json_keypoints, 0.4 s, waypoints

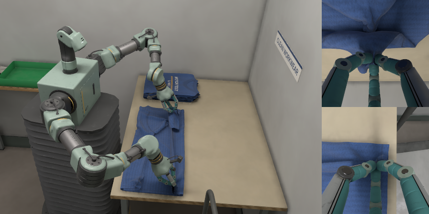R 563 -209 857, 48 7 -88, -29 -93 -24, 1, tips 0 -7 147, 7 6 147, -7 5 146. L 465 270 902, 42 7 -90, -58 78 -22, 3, tips 0 6 147, 10 -7 146, -8 -8 147. Base. Camera 680 -1142 1936, -16 80 -58, 97 22 4
{"right": {"points": [506.1, -217.7, 961.9, 566.3, -199.1, 859.2, 560.1, -218.5, 854.2], "thumb": [0.0, -7.1, 146.9], "index": [7.4, 6.1, 146.8], "middle": [-7.2, 5.0, 146.2]}, "left": {"points": [414.5, 262.1, 1010.8, 458.6, 279.3, 900.0, 472.1, 261.3, 904.9], "thumb": [0.0, 5.7, 147.0], "index": [9.6, -6.6, 146.5], "middle": [-8.1, -7.6, 147.2]}, "base": [0.0, 0.0, 0.000]}

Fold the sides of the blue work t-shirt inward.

{"right": {"points": [487.0, -221.1, 950.3, 553.2, -187.2, 852.2, 537.3, -237.6, 839.2], "thumb": [0.0, 20.6, 127.6], "index": [-24.7, -14.5, 118.2], "middle": [23.2, -12.9, 118.9]}, "left": {"points": [388.4, 256.2, 984.1, 415.0, 284.1, 867.3, 447.0, 242.5, 876.9], "thumb": [0.0, -22.1, 127.7], "index": [-21.6, 11.9, 120.0], "middle": [23.5, 13.8, 118.3]}, "base": [0.2, 0.0, 0.000]}
